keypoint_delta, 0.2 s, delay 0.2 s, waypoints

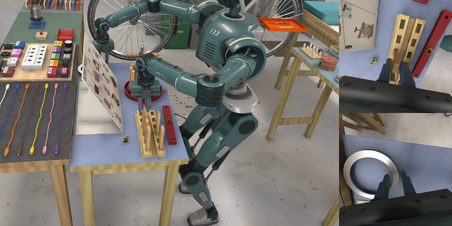R -281 827 1551, 0 100 0, 86 0 50, 28. L -32 753 1049, 0 100 1, 98 0 18, 21. Base. Camera 872, 6 59 81, 100 -9 0

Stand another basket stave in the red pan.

R500500500 L501500501478501494519500502 B500500500
